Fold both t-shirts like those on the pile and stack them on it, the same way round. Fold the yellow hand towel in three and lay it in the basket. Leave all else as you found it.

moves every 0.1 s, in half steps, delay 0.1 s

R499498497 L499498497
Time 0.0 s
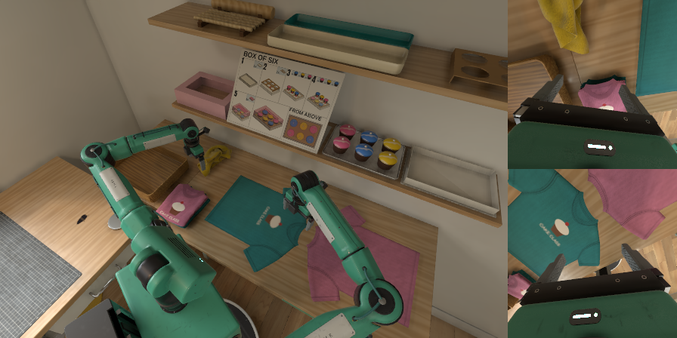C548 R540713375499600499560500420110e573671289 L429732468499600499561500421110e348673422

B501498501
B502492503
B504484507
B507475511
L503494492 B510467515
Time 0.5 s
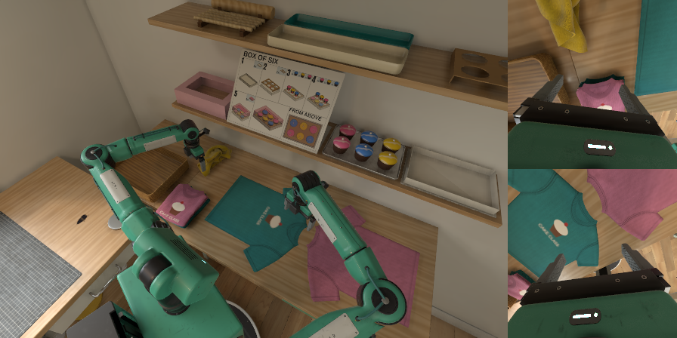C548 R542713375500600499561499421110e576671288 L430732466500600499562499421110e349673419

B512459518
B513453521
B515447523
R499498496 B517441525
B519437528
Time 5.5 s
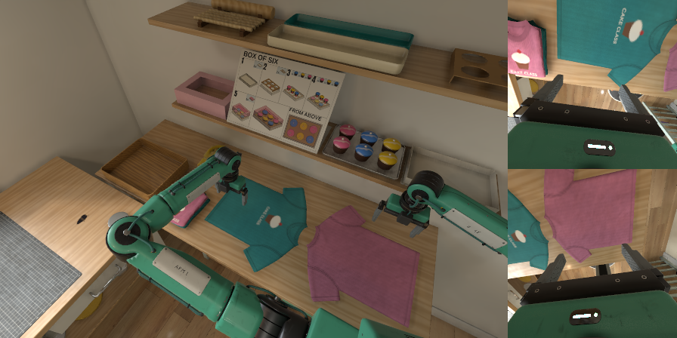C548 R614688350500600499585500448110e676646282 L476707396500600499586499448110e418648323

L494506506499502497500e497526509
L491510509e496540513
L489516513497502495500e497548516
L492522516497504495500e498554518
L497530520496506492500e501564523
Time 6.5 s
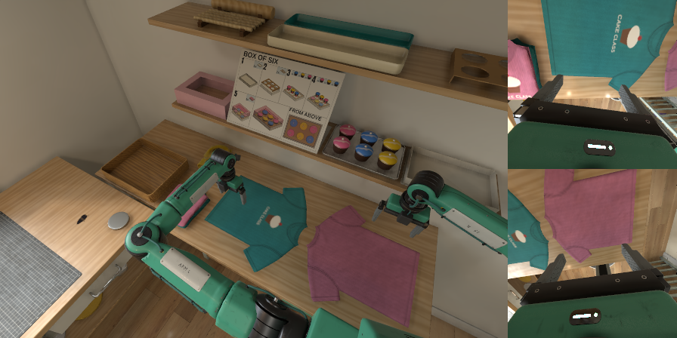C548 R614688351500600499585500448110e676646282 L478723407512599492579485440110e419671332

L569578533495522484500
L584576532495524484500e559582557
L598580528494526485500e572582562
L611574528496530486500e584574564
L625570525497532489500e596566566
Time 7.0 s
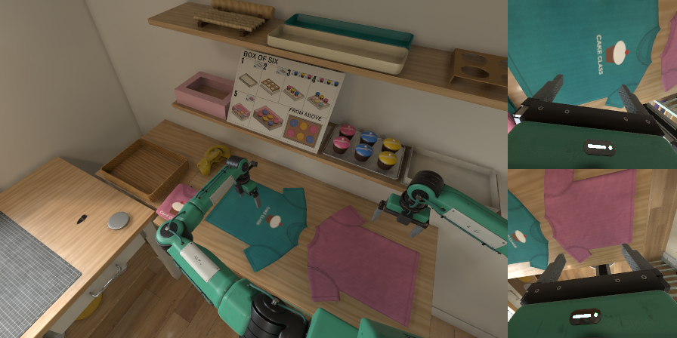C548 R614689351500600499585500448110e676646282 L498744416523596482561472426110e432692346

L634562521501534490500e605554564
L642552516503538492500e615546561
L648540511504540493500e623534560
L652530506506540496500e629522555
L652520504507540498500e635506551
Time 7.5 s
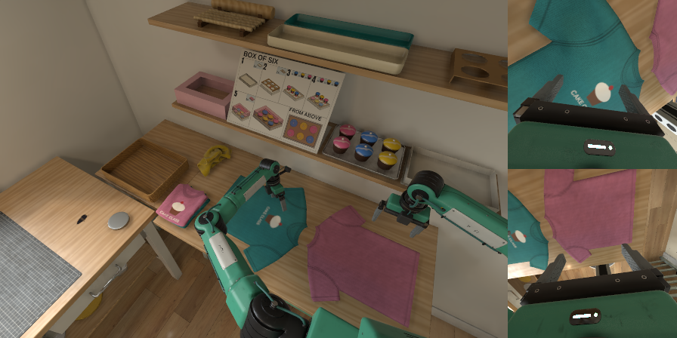C548 R614689351500600499585500448110e676646282 L534759421523594474531468411110e458705362

L650508499511540499500e637498545
L647500494513540500500e633488536
L642492490514540503500e632480527
L634486490516540503500e630474520
L626482487516538503500e623472509
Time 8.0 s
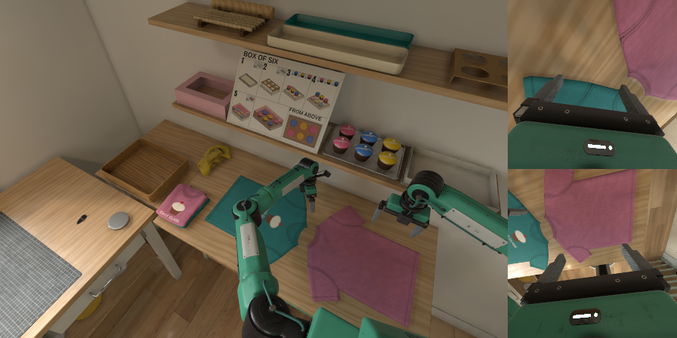C548 R614689351500600499585500448110e676646282 L572760422513596476497476403110e491704373

L619478485516536503500e619468504
R499498496 L611476484518534504500e611468497
L601476483518530502500e599472493
L590476483516528501500e590468490
L577476483516524503500e582470487
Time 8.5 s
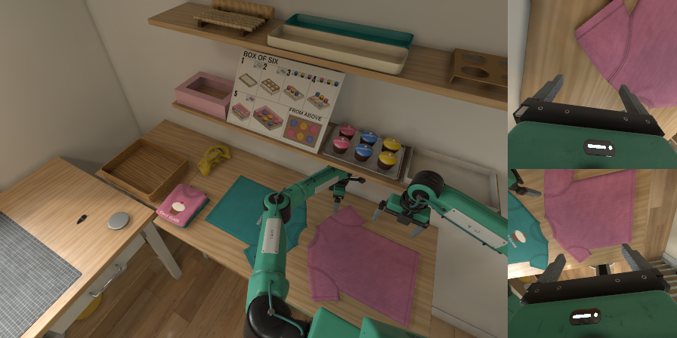C548 R614688350500600499585500448110e676645282 L602755419504599488467490406110e519696374

L566476486514522503500e572472486
L557480487512518502500
L546482490510514501500
L535484490508512501500
L523488493506508502500
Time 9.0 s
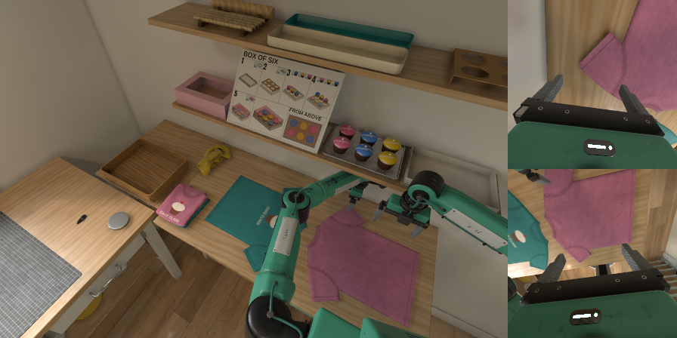C548 R614688350500600499585500448110e676645282 L617750417501600498452498412110e535689372

L513494494504504501500
hold
hold
hold
hold
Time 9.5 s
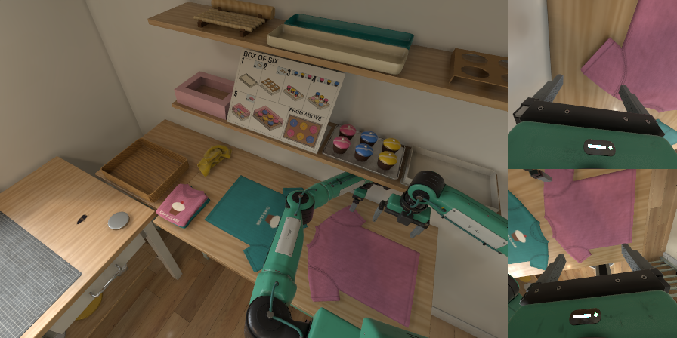C548 R614688350500600499585500448110e676645282 L620750417500600500449500414110e538688371

L499496496
L497494495
hold
L497496497
hold
hold
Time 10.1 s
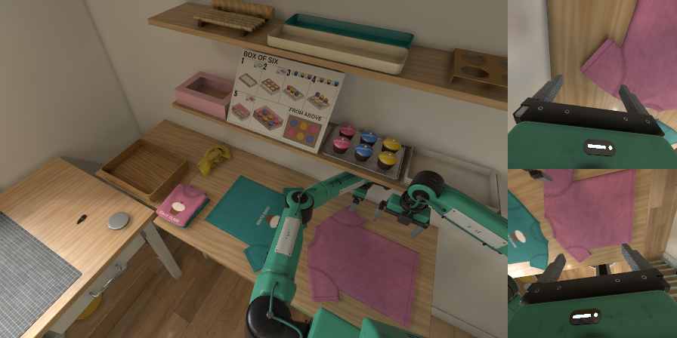C548 R614688350500600499585500448110e676645282 L620749416500600500449500414110e538688371

hold
R494500498501500503500
R485502499499500508500e499506504
R477504499499502515500e502506501
R468504500499504521500e504508499
R460506501501504528500e507512498
R449504502499506534500e507514498
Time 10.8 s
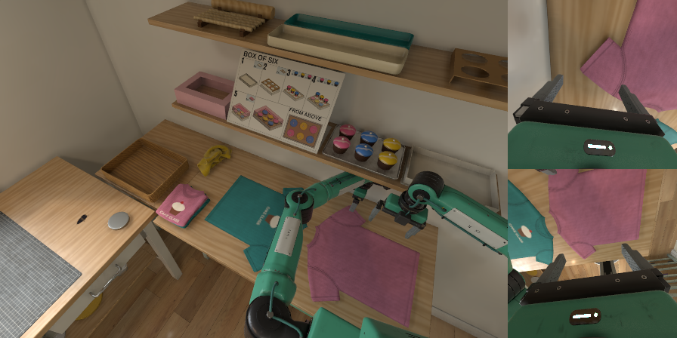C548 R610689351490600499584508447110e677646282 L619749416500600500449500414110e538688371

R442500504500508538500e506516500
R434492508500512544500e506516500
R431486511498514550500e509520499
R428476514496518556500e509522499
R430466521495524559500e512524496
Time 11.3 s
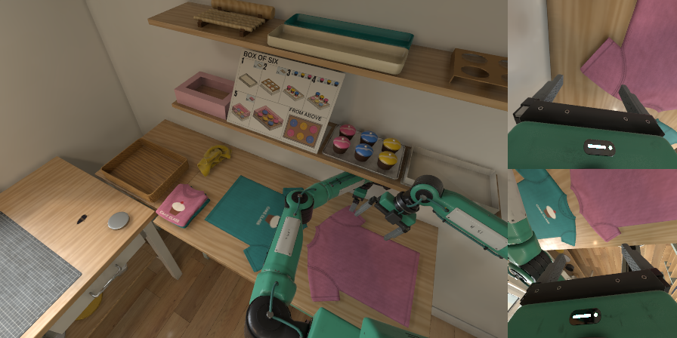C548 R595689353456590500571535440110e679649281 L620749416500600500449500414110e538688371

R434456529494530561500e512524496
R443446538493534565500e512526496
R456436549490540568500e512526496
R475430561487546570500e515530492
R497430573483552570500e515532492
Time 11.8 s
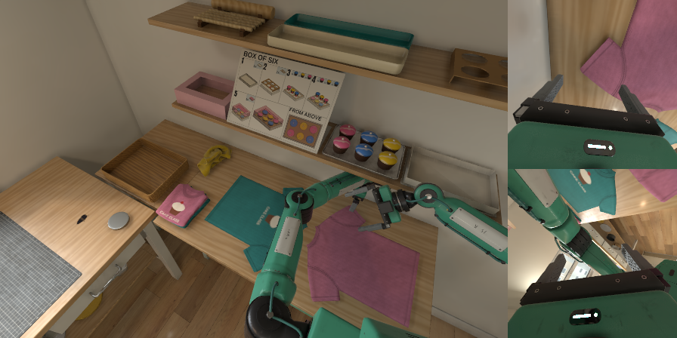C548 R579677362417554514525558423110e681654280 L620749416500600500449500414110e538688371

R521436583479556569500e512532496
R545446593475562568500e513534494
R568464599472566566500e513534494
R594486599467570563500e513534492
R616510595461572559500e514536490
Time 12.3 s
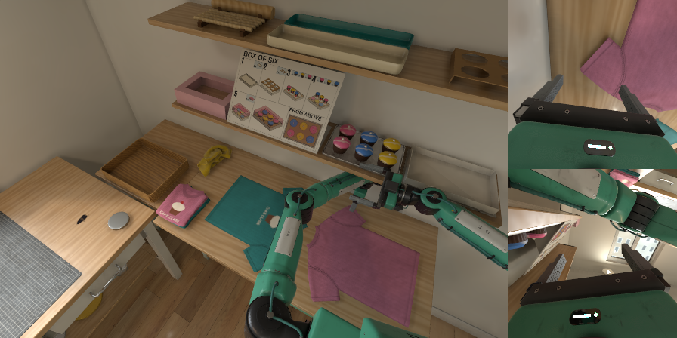C548 R586663384416508553452534419110e685660277 L620749416500600500449500414110e538688371

R630538585458574556500e511536493
R644568573453576552500e512530489
R700622577441584552500e519538481
R529514514499500504504e500500500 L522516509 B500500500
R505488510 L532520511 B501499500
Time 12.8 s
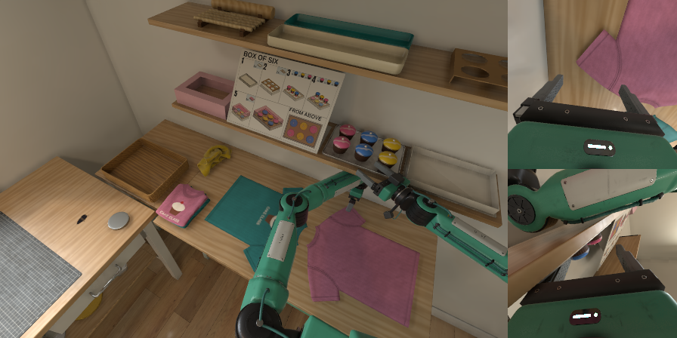C548 R600666398451505587413489452090e686664277 L614746415501600501450501413110e538688370

B501499501
R505484510512486502500
R503484509
hold
R511486512505498504516
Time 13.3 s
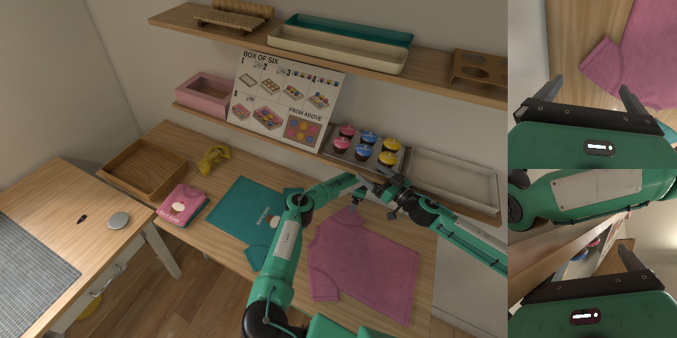C548 R601667397447504584416492447094e686662276 L620749415500600500449500414110e539688370

R505486497
R501486484
R498486468
R488488448 L502498494
R477488431
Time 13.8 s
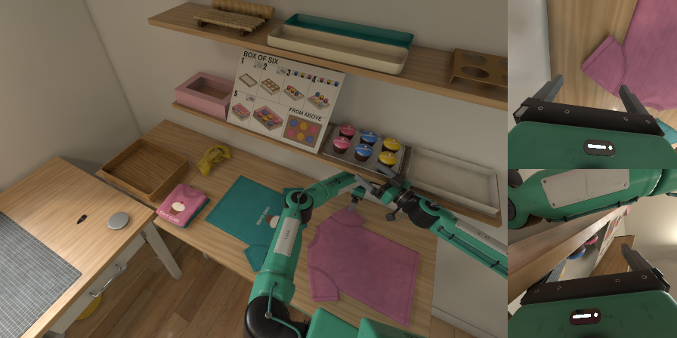C548 R600666395447502585416490447110e688663275 L619750417500600500450500414110e537688371

R476490427
R480496428
R487500426
R489500420
R489500412
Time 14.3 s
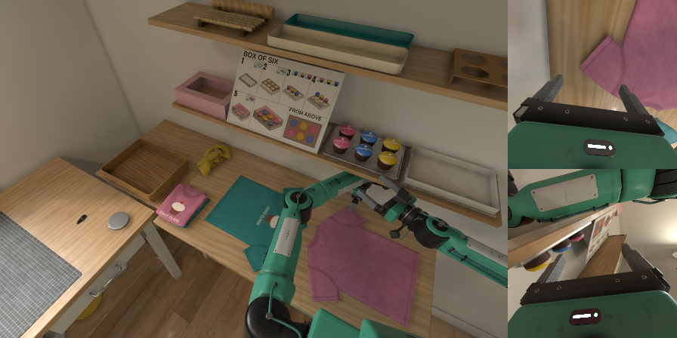C548 R595664377446501584416492446110e694664267 L618749416500600500450500414110e537688371

R490500404
R492500415
R495498452
hold
hold
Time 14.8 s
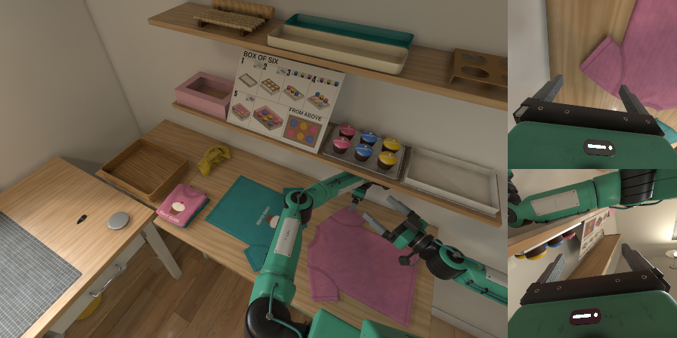C548 R594664357446501584416492446110e700664256 L618749416500600500450500414110e537688371

hold
hold
R497498495
R496498494
hold
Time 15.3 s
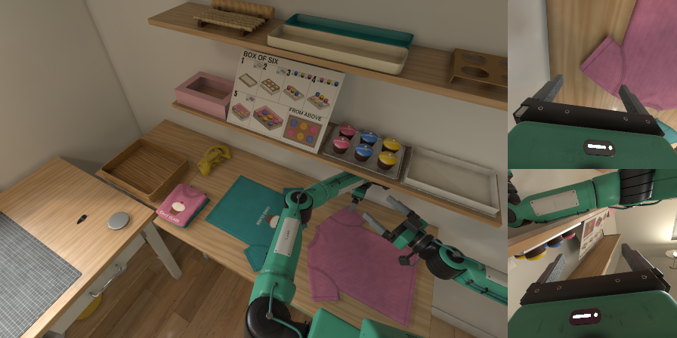C548 R594664357445501584416492446110e699664256 L618749416500600500450500414110e537688371

hold
hold
R516516497493510508491 L499500497500500500492
R533534496485522514481e507536492 L499504497500500500485
R545544498479526518500 L499506497
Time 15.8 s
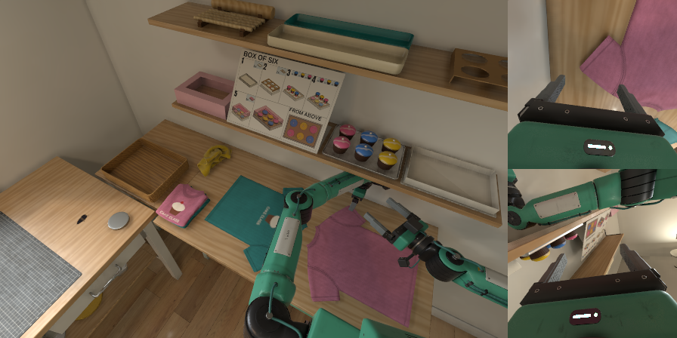C548 R596667357449502586414487450094e700665256 L618749416500600500450500414095e537688371

R547546499479526518491 L499506497500500500492
R547548497479528518500 L499506497
R546550496482528517490 L499506497500500500493
R548552495481528519500 L499504497
R549554493479526518491 L499504497500502500492
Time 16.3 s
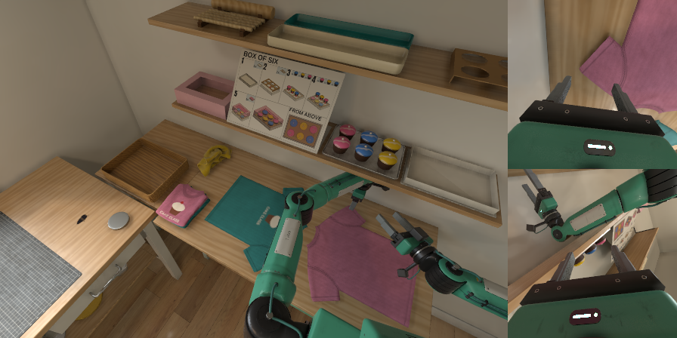C548 R608680357470513595409466476072e702674253 L619751416500600500450500414080e537689370

R549554491479526518500 L499504497
R549554491479526518490 L499504497501500498492
R548556489479528518500 L499504497
R547556486480528516491 L499504497500500500493
R546558483480526516500
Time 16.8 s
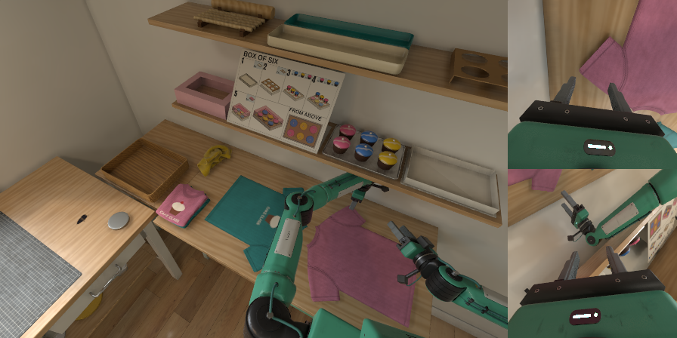C548 R622694355490527596414449506045e703681249 L619753416500600500449500414057e537690370

R546558482479526518490 L499502497500500500492
R546558482479528518500
R546558482479528518500 L498502499500500500492
R547560486479526518500
R550560489481526519500 L499500497502500501493
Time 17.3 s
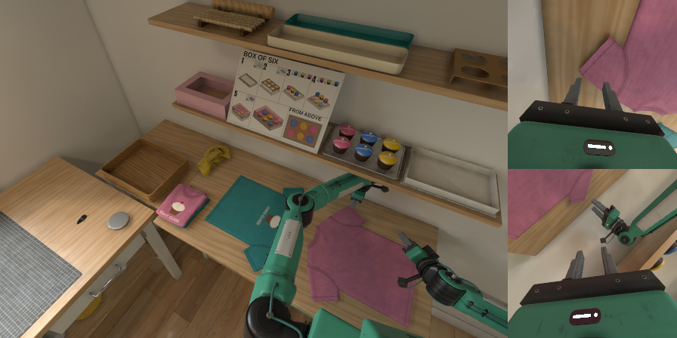C548 R634710350506545589428440535034e704687245 L619754416500600499449499414041e538690370

R551560492480528516500 L497500497
R552560494480528516500
R552560496479526518500 L496498499
R551558498479526518500
R551554500479526518500e500504500
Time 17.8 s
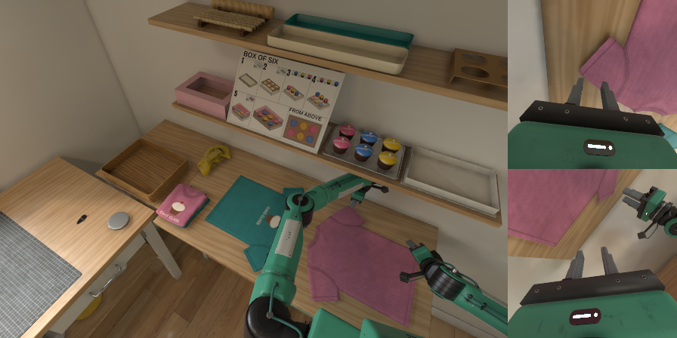C548 R648726349518562576450439561034e704692241 L619754416500600500449500414034e538691370

R547552499479528518500
R543550497480528516500
R539546498480526516500
R537540497481526519500
R531534496481526519500
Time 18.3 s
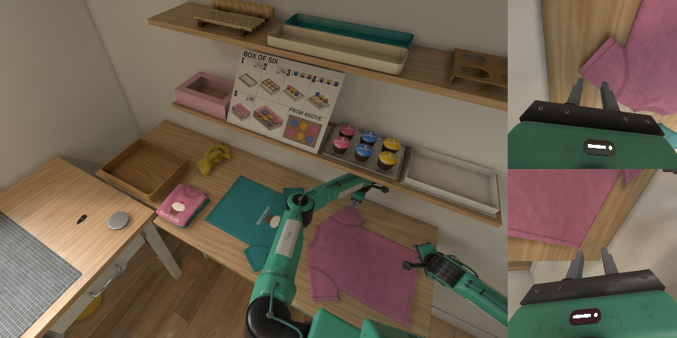C548 R660740349523578558476446581034e704694242 L619754416500600500449500414034e538690370

R525530494479528518500
R523528495479526518500
R520524496480526516500
R518522496480526516500
R513520498479528518500
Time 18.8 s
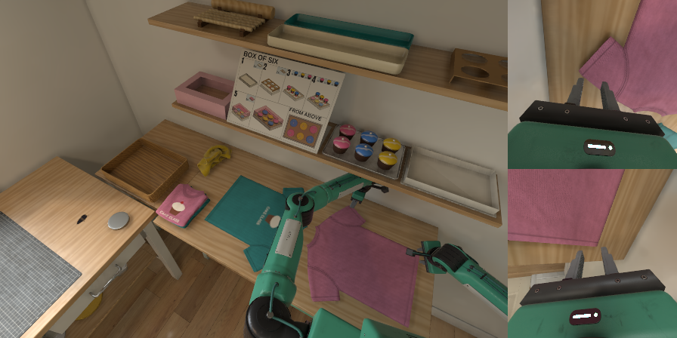C548 R667748348521590537505461592034e702695246 L619754416500600500449500414034e538690370

R513518500479528518500
R512514502481526519500
R509512503482526517500
R509510505479526518500
R506508508479526518500
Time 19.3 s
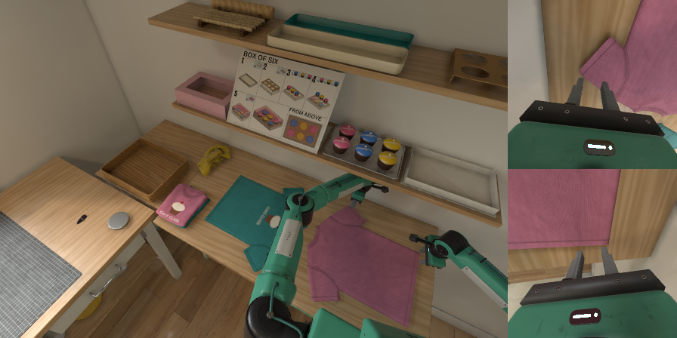C548 R671753349511598516533481593034e699697252 L619754416500600500449500414034e538690370

R504504512480526516500
R503502516482524515500
R515498532488516511500
R525498544
R518498533
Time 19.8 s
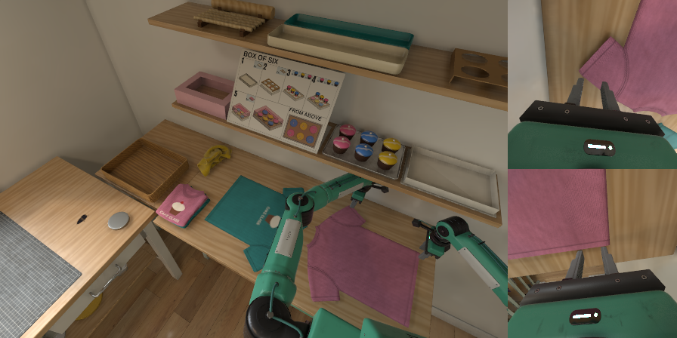C548 R674754355500600500551501586034e694698262 L619754416500600500449500414034e538690370

R506498513
hold
hold
hold
hold
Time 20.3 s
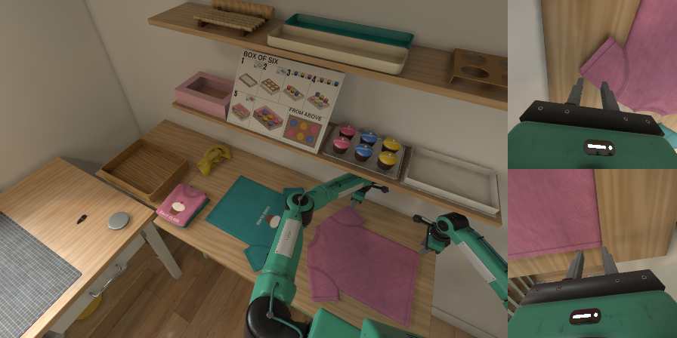C548 R675754358500600500551500586034e692697266 L619754416500600500449500414034e538690370

L498498499
R498498499 L497498501
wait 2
L497498497
R498498499
R500504500e496500505 L497506497
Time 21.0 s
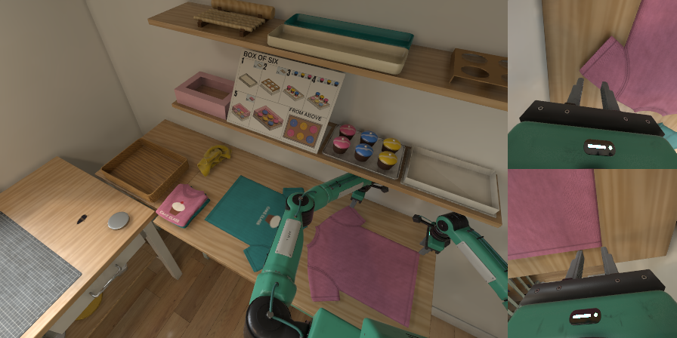C548 R675754358500600500551500586034e692697266 L619754417500600500449500414034e538690370

R501516498e497502503 L499518497
R501526496 L501528498
R503530497 L501530498
R503530497 L501530498
R501530496 L501530498
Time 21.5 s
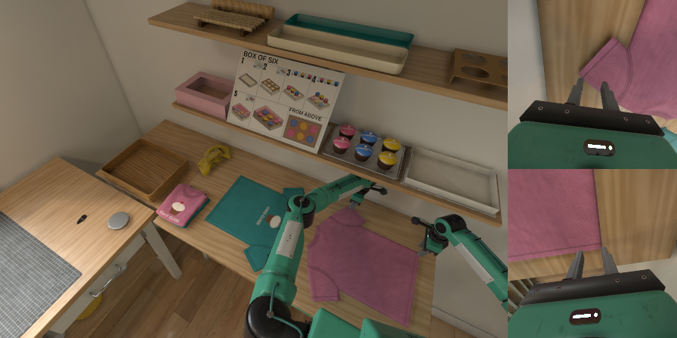C548 R676759358500600500551500586034e692699265 L619759417499600500449500414034e539693369

R501530496 L501528498
R501530496 L499530497
R501524496 L498522499
L498510499
hold
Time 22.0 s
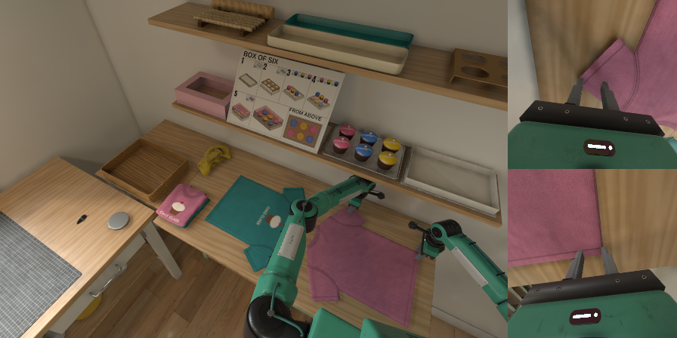C548 R677767357500600500551500586034e691702265 L620767417499600500449500414034e542697367

hold
hold
L497498497
hold
R498502499 L497502497
R498504499 L497504497
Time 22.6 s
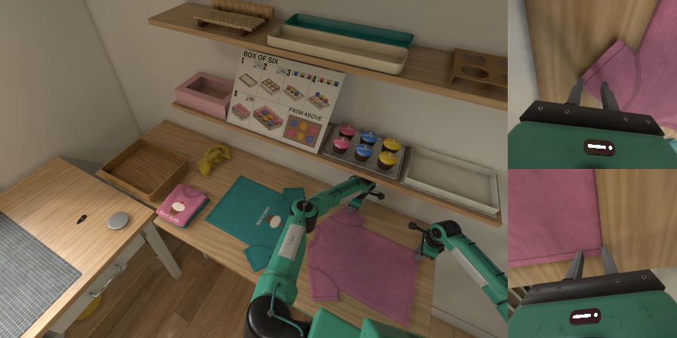C548 R677767357500600500551500586034e691702265 L620768417500600500449500414034e542697367

R499506497 L497506497
R499506497 L498506499
hold
hold
hold
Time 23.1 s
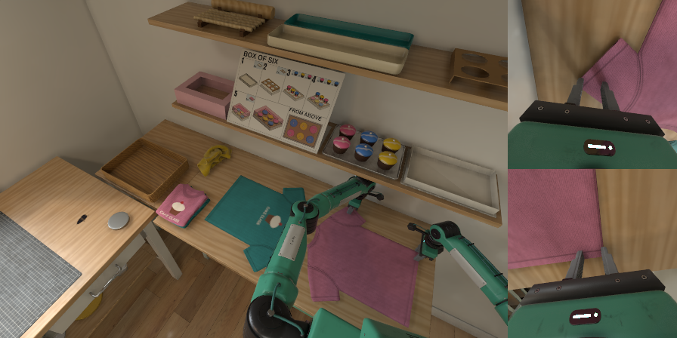C548 R677769357500600500551500586034e691703265 L620769417500600500449500414034e543698366

hold
hold
L497498497
hold
R497500497 L497500497
R497502497 L497500497
L497500495
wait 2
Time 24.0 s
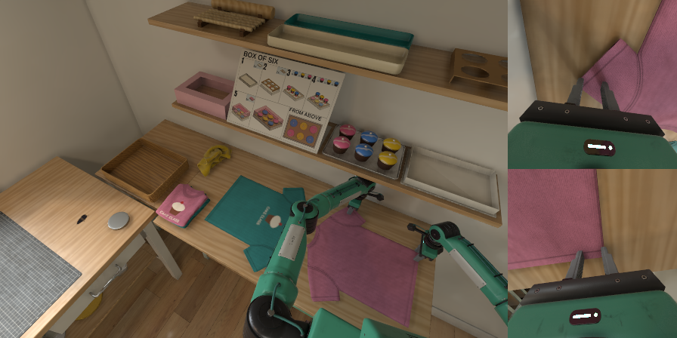C548 R677770357500600500551500586034e691704265 L620770417500600500449500414034e542698366

hold
R498500499 L496500499
R498502499 L496502499
hold
L497502497
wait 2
R497500497502500501493 L497502497498500499493
R496500494502500501490 L496502494498500499490
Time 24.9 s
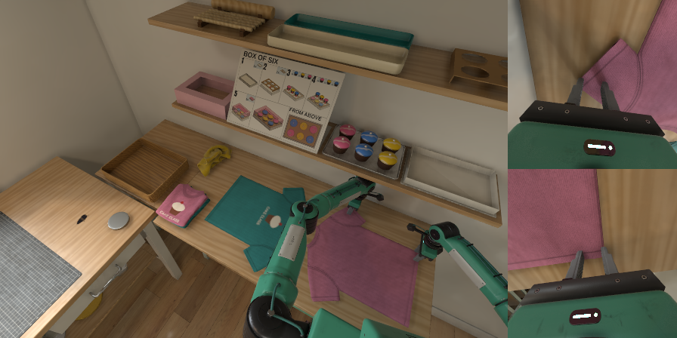C548 R677770357500600500551500586034e690704265 L620770417500600500449500414034e542698366

R496498494500500500493 L494502492500502500494
R496500494500500500490 L494502492502502501490
R496500494 L494502494500500500500
R496500494500500500497 L494502494500500500496
R496500494 L492502493
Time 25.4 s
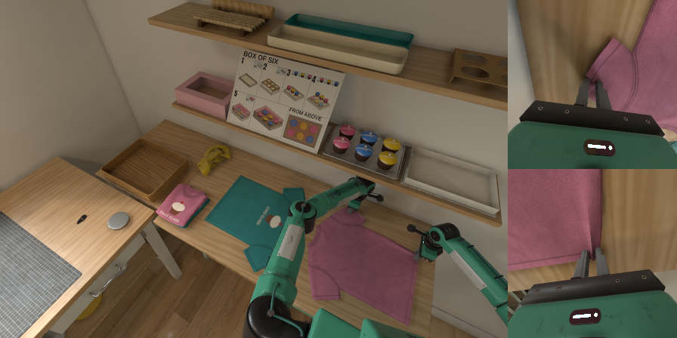C548 R676770356500600500551500586014e691704264 L620770416500600500448500414014e541699367

R496498494500500500496 L492502493500500500497
R496498494 L494502494
R496500494 L494502494500500500495
R496500494 L494502492
R496498494 L494502494
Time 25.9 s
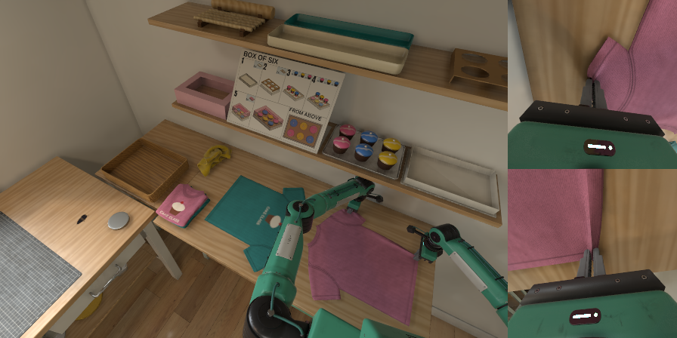C548 R675770355500600500551500586005e692704263 L619770415500600500448500414003e539699368

R497500495
hold
L497502497
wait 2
R499494497506500496500 L496492499505500497500e494492504
R499490497511500493500 L495480496510500495500
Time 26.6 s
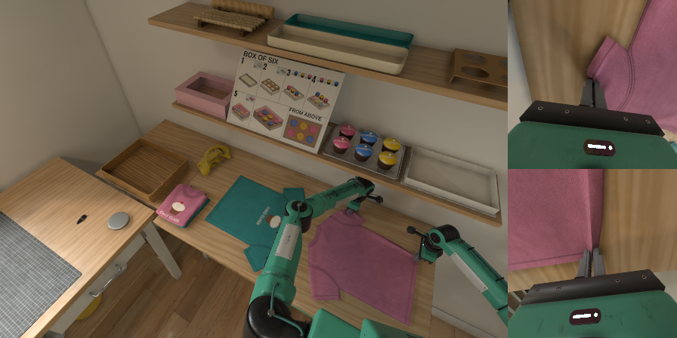C548 R675770354500600500551500586005e692704262 L618770414500600500448500414003e538699368

R497486497511500491500 L494470494511500491500
R495484496511500493500 L492466491511500491500
R495484496513500494500 L491462491513498492500
R497484495513500492500 L490460484513500492500
R496484492514500490500e510494482 L488458479513500492500
